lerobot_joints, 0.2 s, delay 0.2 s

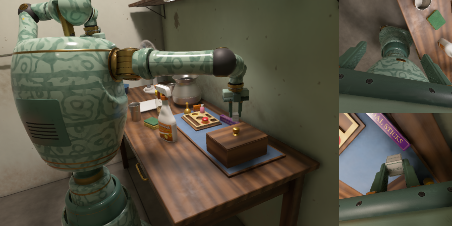R joints 78 92 -86 92 114 -84 12, 378 -585 103, 0 0 -100, 22 -97 1, 29. L joints 149 28 -103 119 163 -97 112, 340 78 389, 0 0 -100, 0 -100 0, 110. Torso joints 270. Base. Camera -656 -639 560, 86 32 -39, 31 -95 -9
{"right_j1.pos": 77.9, "right_j2.pos": 91.7, "right_j3.pos": -86.1, "right_j4.pos": 91.6, "right_j5.pos": 114.2, "right_j6.pos": -84.4, "right_j7.pos": 11.6, "right_grip.pos": 26, "left_j1.pos": 149.3, "left_j2.pos": 27.6, "left_j3.pos": -103.4, "left_j4.pos": 118.6, "left_j5.pos": 162.8, "left_j6.pos": -97.1, "left_j7.pos": 111.9, "left_grip.pos": 100, "t1.pos": 270.4, "forward.pos": 0.0, "left.pos": 0.0, "turn_left.pos": 0.0}

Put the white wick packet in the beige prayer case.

{"right_j1.pos": 78.5, "right_j2.pos": 88.8, "right_j3.pos": -83.6, "right_j4.pos": 94.8, "right_j5.pos": 114.1, "right_j6.pos": -88.8, "right_j7.pos": 37.5, "right_grip.pos": 24, "left_j1.pos": 149.3, "left_j2.pos": 27.6, "left_j3.pos": -103.4, "left_j4.pos": 118.7, "left_j5.pos": 162.8, "left_j6.pos": -97.0, "left_j7.pos": 111.9, "left_grip.pos": 100, "t1.pos": 270.4, "forward.pos": 0.0, "left.pos": 0.0, "turn_left.pos": 0.0}
